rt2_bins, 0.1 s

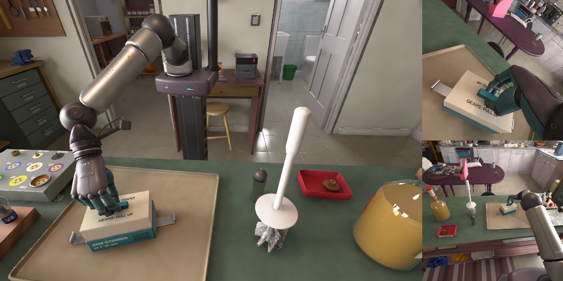R 772 80 119, -1 16 -99, 89 45 6, 10, tips 15 31 124, 23 56 125, 6 56 126, -10 43 56, -22 42 51. Base. Camera 1028 398 536, -80 -19 -57, -22 97 -2

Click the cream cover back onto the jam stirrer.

0 128 128 128 128 128 128 223 128 127 128 128 131 128 128 130 128 128 128 128 128 128 128 128 128 128
